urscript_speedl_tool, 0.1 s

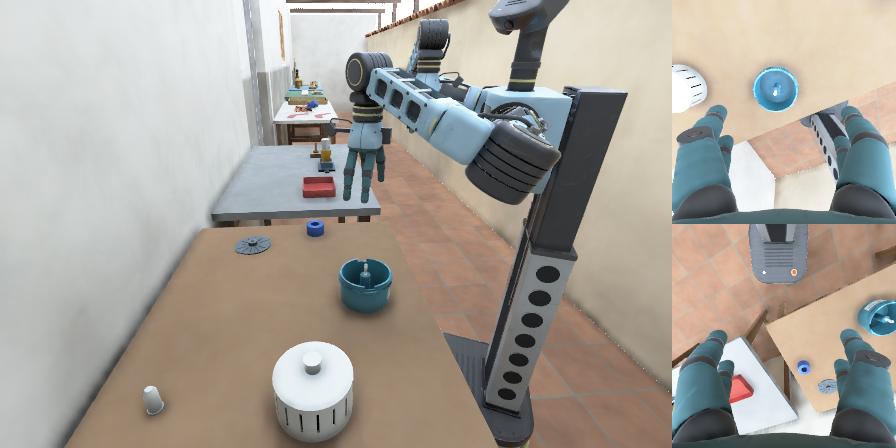R 244 166 955, 0 100 0, -36 0 -93, 112, tips 19 -66 131, 19 66 131, -19 66 131, -19 -66 131. L 62 241 668, 0 100 0, 36 0 93, 112, tips 19 66 131, 19 -66 131, -19 -66 131, -19 66 131. Base. Camera 525, 0 45 89, 100 1 0

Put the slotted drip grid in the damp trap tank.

speedl(in_tool([0.000, 0.000, 0.000, 0.00, 0.00, 0.00]), a=5) # right
rq_move(0) # right
set_thumb([0.000, 0.000, 0.000]) # right
set_index([0.000, 0.000, 0.000]) # right
set_middle([0.000, 0.000, 0.000]) # right
set_ring([0.000, 0.000, 0.000]) # right
speedl(in_tool([0.000, 0.000, 0.000, 0.00, 0.00, 0.00]), a=5) # left
rq_move(0) # left
set_thumb([0.000, 0.000, 0.000]) # left
set_index([0.000, 0.000, 0.000]) # left
set_middle([0.000, 0.000, 0.000]) # left
set_ring([0.000, 0.000, 0.000]) # left
set_base([0.017, 0.245, -0.39])
